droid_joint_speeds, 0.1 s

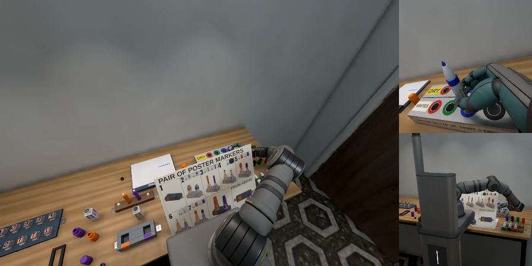R joints 65 74 16 66 55 77 -59, 456 -235 80, 7 92 -38, 100 -8 -1, 15, tips 12 26 104, 20 53 105, 5 54 105. Torso joints 586. Base. Camera 16 127 763, 67 -27 -69, -38 -93 0

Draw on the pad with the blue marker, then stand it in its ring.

[0.00, 0.08, -0.01, -0.05, -0.01, 0.00, -0.03, 1.00, 0.000, 0.000, 0.000, 0.000, 0.000, 0.000, 0.000, 0.000, 0.000, 0.000, 0.000, 0.000, 0.00]
